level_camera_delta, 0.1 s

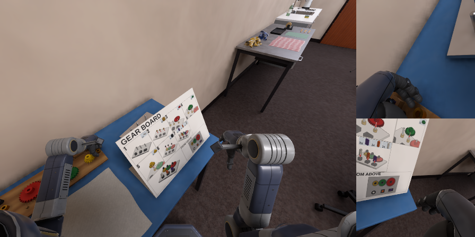R 183 467 273, 0 100 0, 0 0 100, 96, tips 15 -12 123, 21 106 124, 4 106 125, -13 107 122, -28 104 102. L -409 611 366, 0 100 0, 26 0 -97, 34, tips 15 -22 124, 24 -71 125, 6 -71 125, -10 -40 66, -22 -39 60. Base. Head 0 46. Camera 1477, 0 72 70, 100 0 0

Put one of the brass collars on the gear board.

R500500500 L499502500500500500499t500500500i500500500m500500500r500500499l500500500 B500500500
